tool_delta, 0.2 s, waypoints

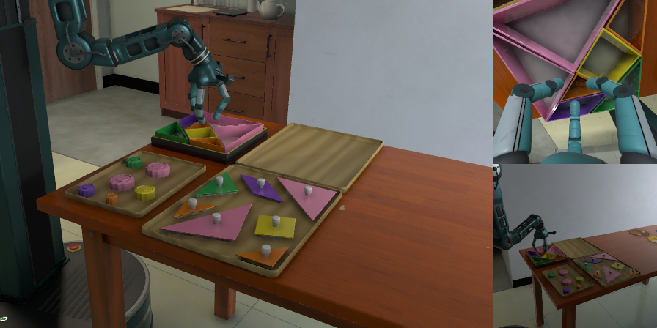R -97 460 1376, 0 100 0, -96 0 -28, 42, tips 0 -29 153, 25 15 152, -26 15 153. Base. Camera 530, 1 40 92, 100 -4 0

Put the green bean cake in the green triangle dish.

R500500496500500500501t500499500i500500500m499500500 B500500500
